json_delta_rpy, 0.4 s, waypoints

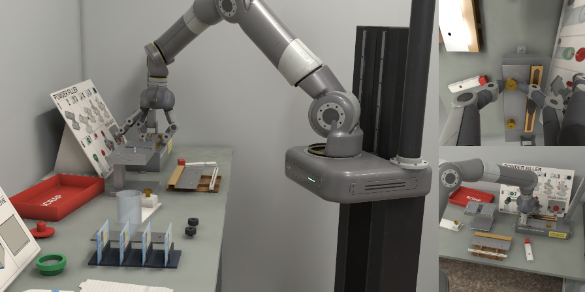R 411 -524 99, 5 -3 -100, 91 -42 5, 24, tips 0 -26 175, 30 120 161, 0 21 177, -30 120 161. Base. Camera 818 1273 493, -32 -92 -22, -94 33 2

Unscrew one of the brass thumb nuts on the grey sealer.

{"arm": {"position": {"x": -0.6, "y": 0.8, "z": -1.7}, "rotation": {"roll": -0.1, "pitch": 0.0, "yaw": 9.2}, "grip": 0.01, "thumb": {"thumb_x": 0.0, "thumb_y": 28.3, "thumb_z": -11.6}, "index": {"index_x": 0.0, "index_y": -10.7, "index_z": 8.2}, "middle": {"middle_x": 0.0, "middle_y": -39.2, "middle_z": -19.4}, "ring": {"ring_x": 0.0, "ring_y": -9.1, "ring_z": 7.5}}, "base": {"forward": -0.1, "left": 0.0, "turn_left": 0.0}}
